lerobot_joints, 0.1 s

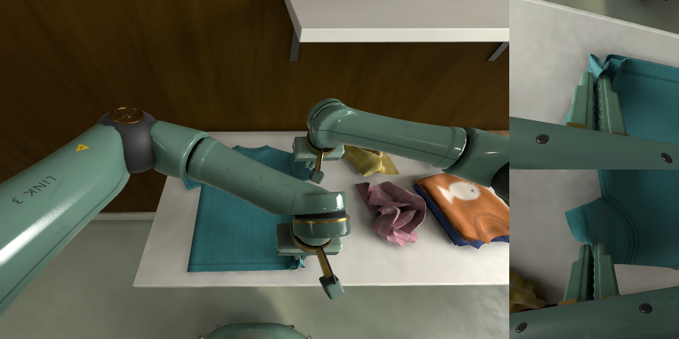R joints 84 36 -85 103 88 -101 99, 556 -155 816, 31 -4 -95, 0 100 -5, 3. L joints 93 -6 -105 104 -132 92 -94, 315 -101 790, 1 -4 -100, 0 100 -4, 5. Torso joints 238. Base. Head 0 52. Camera 185 0 1264, 61 0 -79, 0 -100 0
{"right_j1.pos": 84.1, "right_j2.pos": 35.6, "right_j3.pos": -85.0, "right_j4.pos": 103.2, "right_j5.pos": 87.7, "right_j6.pos": -100.5, "right_j7.pos": 99.5, "right_grip.pos": 3, "left_j1.pos": 92.8, "left_j2.pos": -6.5, "left_j3.pos": -104.7, "left_j4.pos": 104.2, "left_j5.pos": -131.6, "left_j6.pos": 92.2, "left_j7.pos": -94.2, "left_grip.pos": 4, "t1.pos": 237.7, "forward.pos": 0.0, "left.pos": 0.0, "turn_left.pos": 0.0, "pan.pos": 0.1, "tilt.pos": 52.1}

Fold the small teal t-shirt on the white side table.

{"right_j1.pos": 86.4, "right_j2.pos": 32.9, "right_j3.pos": -85.5, "right_j4.pos": 102.6, "right_j5.pos": 90.4, "right_j6.pos": -103.7, "right_j7.pos": 102.3, "right_grip.pos": 1, "left_j1.pos": 93.2, "left_j2.pos": -4.8, "left_j3.pos": -104.1, "left_j4.pos": 106.5, "left_j5.pos": -131.8, "left_j6.pos": 91.9, "left_j7.pos": -93.6, "left_grip.pos": 6, "t1.pos": 237.7, "forward.pos": 0.0, "left.pos": 0.1, "turn_left.pos": 0.0, "pan.pos": 0.1, "tilt.pos": 52.1}
